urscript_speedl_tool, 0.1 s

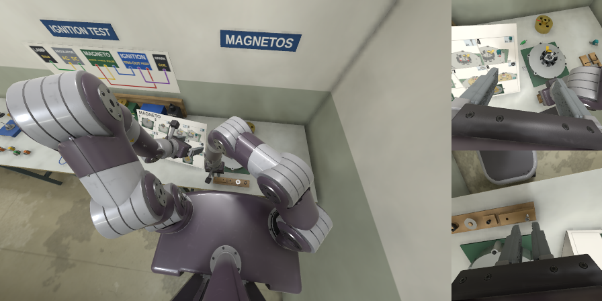R -54 805 308, 1 100 -1, -99 1 11, 20. L -152 573 360, 38 73 57, 83 0 -56, 94. Base. Camera 1687, 0 87 50, 100 0 0

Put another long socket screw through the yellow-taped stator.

speedl(in_tool([0.005, 0.006, 0.038, 0.00, 0.00, 0.00]), a=5) # right
rq_move(200) # right
speedl(in_tool([0.000, 0.000, 0.000, 0.00, 0.00, 0.00]), a=5) # left
rq_move(0) # left
set_base([0.000, 0.000, 0.00])
